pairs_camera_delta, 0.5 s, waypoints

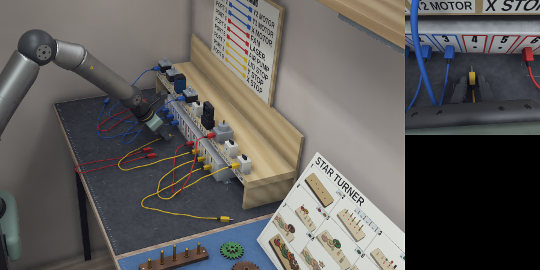R -132 0 1861, 45 55 70, 51 48 -71, 22. Camera 1025, 4 -84 -54

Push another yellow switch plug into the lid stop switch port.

position x=+0 y=-3 z=-2 grip=-22
